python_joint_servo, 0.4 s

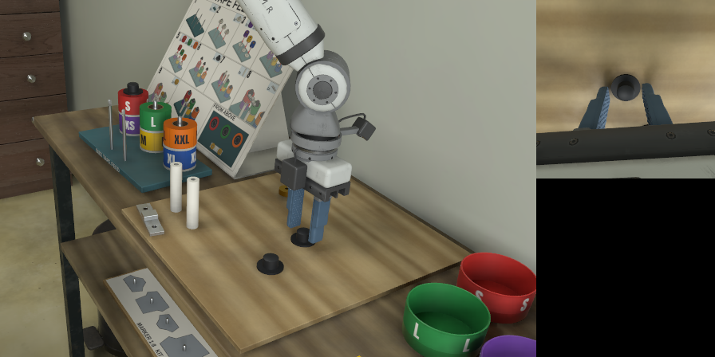R joints 39 55 86 0 39 -43, 537 -382 853, -1 0 -100, 8 -100 0, 39. Torso joints 571. Camera 41 -984 1319, 51 73 -45, 84 -54 7
arm.servo_j([0.674, 0.959, 1.500, -0.008, 0.688, -0.748])
arm.gripper.move(0.039)
torso.move(0.571)

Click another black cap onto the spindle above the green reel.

arm.servo_j([0.674, 0.969, 1.498, -0.008, 0.680, -0.748])
arm.gripper.move(0.012)
